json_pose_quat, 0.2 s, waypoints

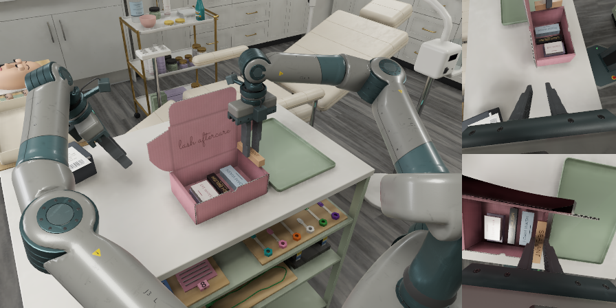R 599 -240 977, 0 0 -100, -20 -98 1, 21. L 748 78 1036, -9 -41 -91, -98 21 0, 34. Base. Camera 45 390 1597, 57 -56 -60, -70 -71 1
{"right": {"position": [0.599, -0.240, 0.977], "rotation": [0.003, 0.995, -0.100, -0.002], "gripper": 0.021}, "left": {"position": [0.748, 0.078, 1.036], "rotation": [0.168, 0.614, -0.759, 0.137], "gripper": 0.034}, "base": [0.000, 0.000, 0.000]}

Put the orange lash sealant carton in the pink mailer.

{"right": {"position": [0.607, -0.197, 0.977], "rotation": [-0.001, 0.995, -0.103, -0.002], "gripper": 0.011}, "left": {"position": [0.748, 0.079, 1.036]}}
